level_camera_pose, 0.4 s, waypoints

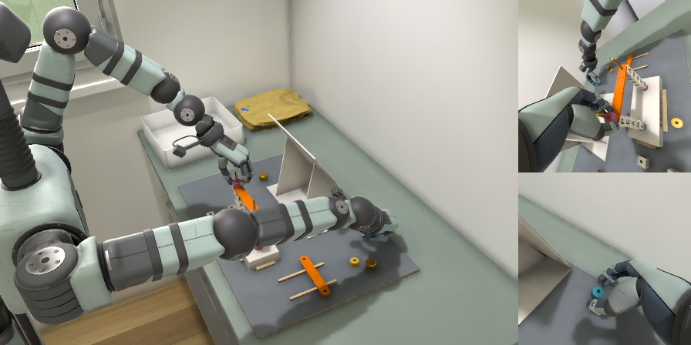R 218 845 909, -14 91 38, 94 0 35, 34, tips 13 16 105, 20 63 105, 5 63 105, -8 34 56. L -104 707 956, 0 100 3, -96 0 29, 15, tips 13 -26 104, 20 -53 105, 5 -54 105, -8 -35 51. Base. Camera 1629, -4 58 81, 100 7 0
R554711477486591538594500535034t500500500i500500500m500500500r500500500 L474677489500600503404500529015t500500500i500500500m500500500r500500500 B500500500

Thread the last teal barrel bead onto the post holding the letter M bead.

R554712477486591538594500535022t500506500i500492500m500495500r500499499 L474677489500600502404500529016t500501500i500499500m500499500r500500499
